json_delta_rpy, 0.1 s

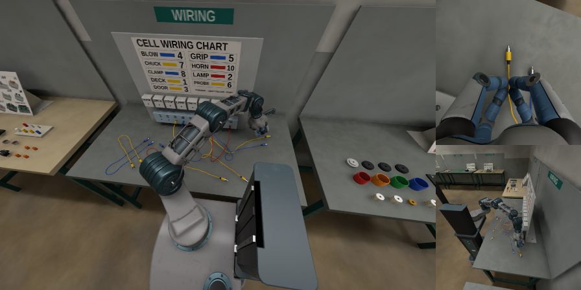R -238 -575 66, -32 -12 -94, 39 89 -25, 10, tips 0 -14 157, 14 0 157, 0 14 157, -14 0 157. Base. Head -83 52. Camera -51 88 738, 7 -62 -78, -99 -12 0

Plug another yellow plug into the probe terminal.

{"arm": {"position": {"x": -9.0, "y": -3.3, "z": 1.2}, "rotation": {"roll": -0.8, "pitch": 2.4, "yaw": 0.0}}}
